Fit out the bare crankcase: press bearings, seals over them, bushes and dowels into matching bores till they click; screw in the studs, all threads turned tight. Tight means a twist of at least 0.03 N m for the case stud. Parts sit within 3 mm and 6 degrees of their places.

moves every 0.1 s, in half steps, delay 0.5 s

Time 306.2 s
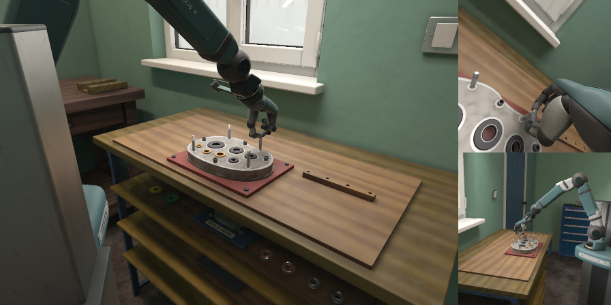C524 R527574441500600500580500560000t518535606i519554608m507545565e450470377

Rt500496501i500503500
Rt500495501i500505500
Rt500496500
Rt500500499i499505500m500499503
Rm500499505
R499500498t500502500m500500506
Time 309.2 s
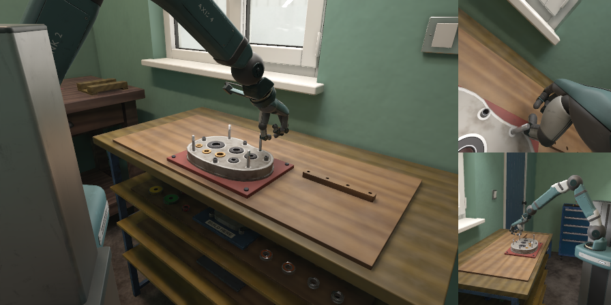C524 R534576444500600500580500559005t516533606i518562608m507544574e456473381

R539500515500502500500t503499501
R534502525
R511500520500498500500t499501500
R490500508
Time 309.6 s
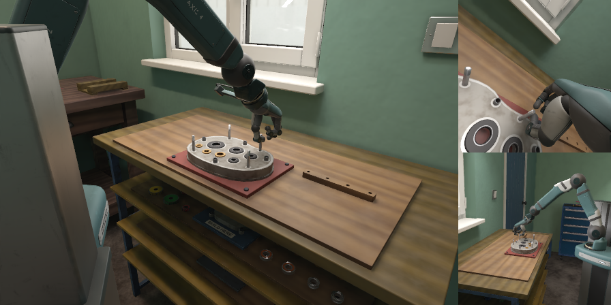C524 R529576440500600500580500559004t516533606i518562608m507544574e452471378

R479500494
R473500484
R469500477
R473500477
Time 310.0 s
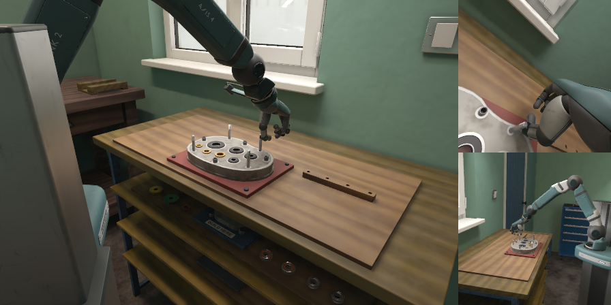C524 R536576444499600500581501559006t519531607i518562608m507544574e456473381

R497498484t504498500
R524498496499502498500t505497500
R539500515500502500500
R534502527
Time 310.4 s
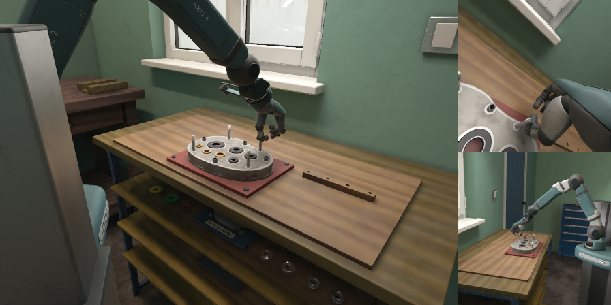C524 R532576442500600500580500559003t515534606i518562608m507544574e454472380

R513500519500498500500t499501500
R491498505
R477500493t499501500
R472500484
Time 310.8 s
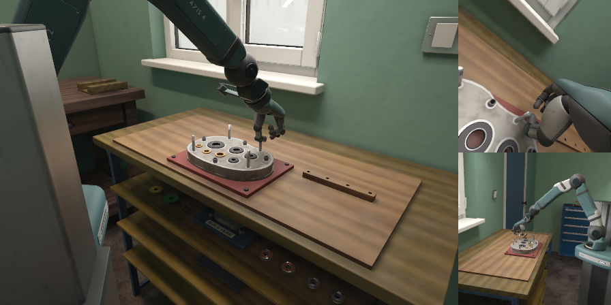C524 R533576441500600500581500559006t519532606i518562608m507544574e453471379

R469500477t502499501
R473500477
R497498484500502500500t504497502
R524500496
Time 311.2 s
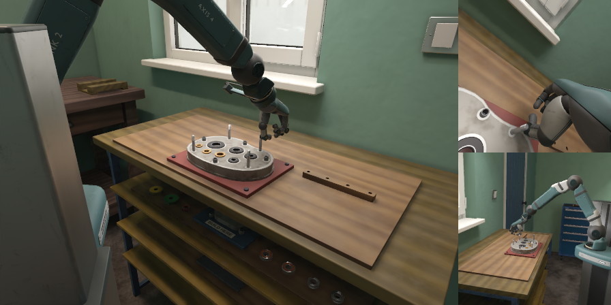C524 R535576444500600500580500560004t516533606i518562608m507544574e456473381

R539500515t504499500
R534502527t502500500
R511500520500498500500t500501499
R489498506t499501499
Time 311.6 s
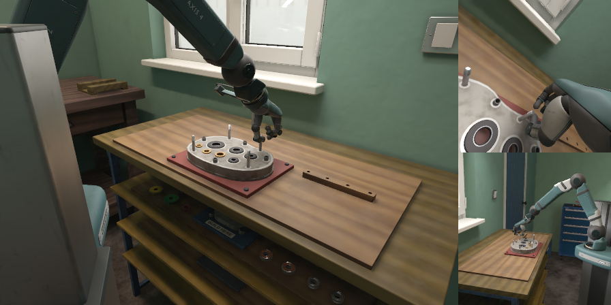C524 R529576440500600500580500559004t515533606i518562608m507544574e452471378

R478500492t500501499
R473500484t501500500
R469498477
R473500475t503499501
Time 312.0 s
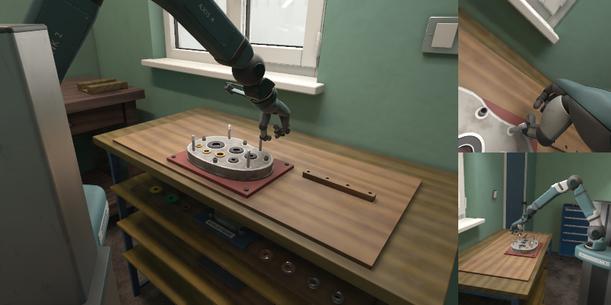C524 R536577444499600500581501559006t519531607i518562608m507544574e456473381

R499500484500502500500t504498501
R526498496500504500500t505497501
R538500513500502500500
R532502525t501499500
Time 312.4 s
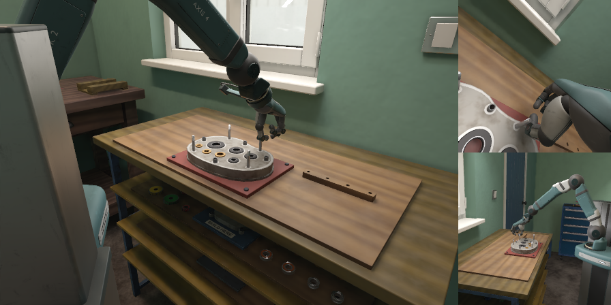C524 R532576443500600500580500560003t515534606i518562608m507544574e454472380

R511500520500498500500t499500500
R492498507499496498500t498501500
R478498492
R472500484500500500500
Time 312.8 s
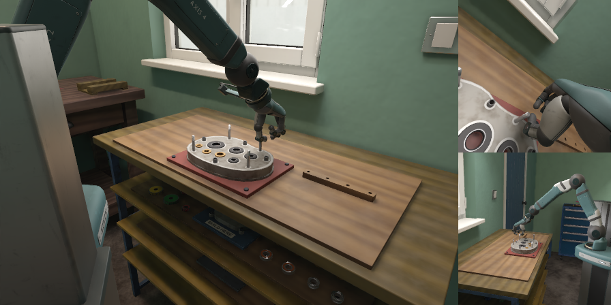C524 R533576441500600500581500558006t519532607i518562608m507544574e453472379

R469500477
R469500477t502498500
R475498487t503497501
R483496499500498500500t504496501
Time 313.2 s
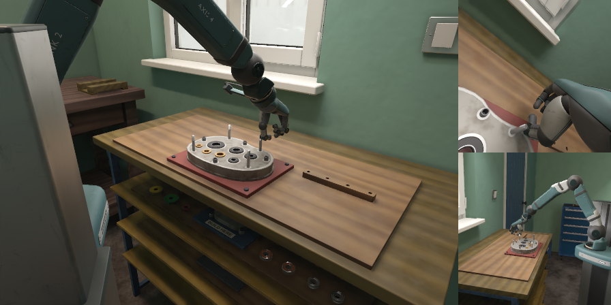C524 R535576444500600500580500560005t516533606i518562608m507544574e456473381

R492498503t504497501
R498500501t501499500
Rt499500500
hold
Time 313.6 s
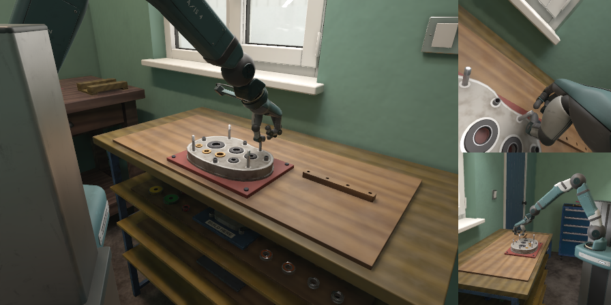C524 R529576440500600500580500560003t515535605i518562608m507544574e452471378

Rt499505500i501495500
Ri500495500
hold
Rt500498500i500495500
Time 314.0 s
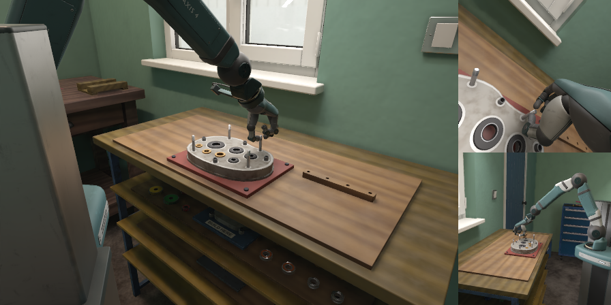C524 R527576441500600500580500560006t519531606i518562608m507544574e451470378

Ri501495500
hold
Rt500501499i500499499
Rt500505498i500497498m500500498
Rt501508496i501495496m500500497
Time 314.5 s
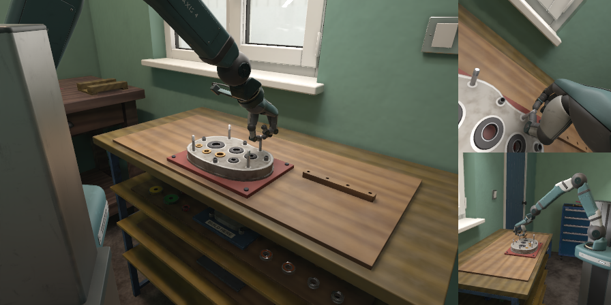C524 R527576441500600500580500560001t518535607i518557608m507544574e450470378

Rt501508496i502494496
Rt501508497i502493496m500500497
Rm500500497
Ri500492496m500500497
Rm500500497
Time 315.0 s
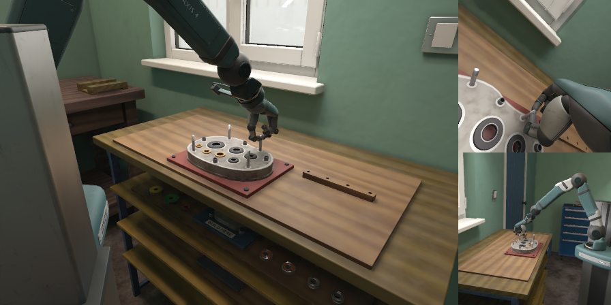C524 R527576441500600500580500560000t518533606i519554608m507544574e451470378

Rm500500497
hold
Rt501508496m500500497
hold
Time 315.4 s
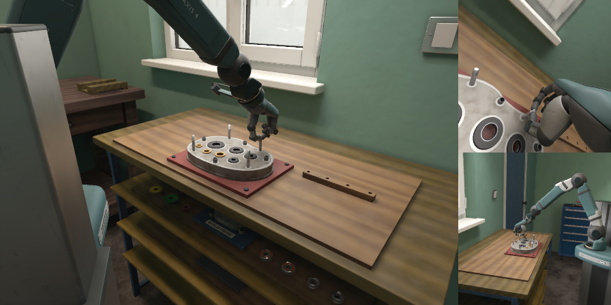C524 R527576441500600500580500560000t518535606i521553607m507544570e451470378

hold
Rm500501498
hold
hold
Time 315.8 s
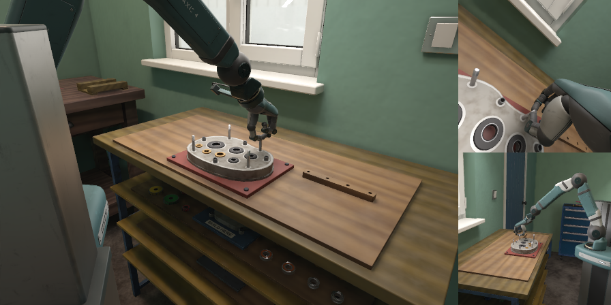C524 R527576441500600500580500560000t517535606i519553608m507544565e450470378

hold
Rt501505498i501497498m500500501
Rt500498500i500504500m500500503
Rt499498500i501505500
Rt497498500i503503500m500500503
Rt494500500i506500500m500500502
Rt493501500i507498500m500499502
Rt495502500i504497500
Rt499505499i499494499m500500502
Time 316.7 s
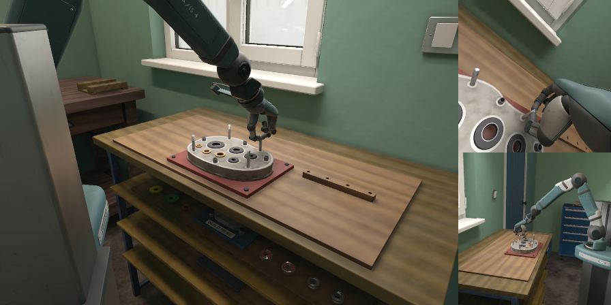C524 R527576441500600500580500560000t517534606i520555608m507545565e450470378

Rt504509498i495491497
Rt507511496i494489495
Rt508507497i496492496m500500501
hold
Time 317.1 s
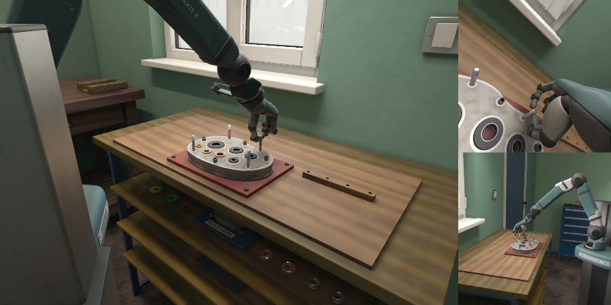C524 R527576441500600500580500560001t511534606i526556608m507544567e450470378

Ri498492495
Ri499492495
Rt508509495
Ri501493495
